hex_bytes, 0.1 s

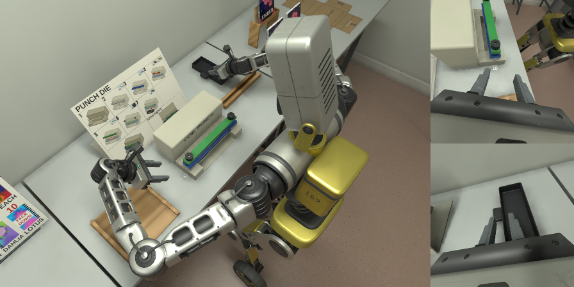R -12 976 1067, -63 59 50, 62 0 78, 27. L -187 890 481, 64 68 36, 50 0 -87, 51. Base. Camera 1863, 0 83 55, 100 0 0

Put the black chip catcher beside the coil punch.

7B17FB8367E5802816C0E800800800800800800894800800800
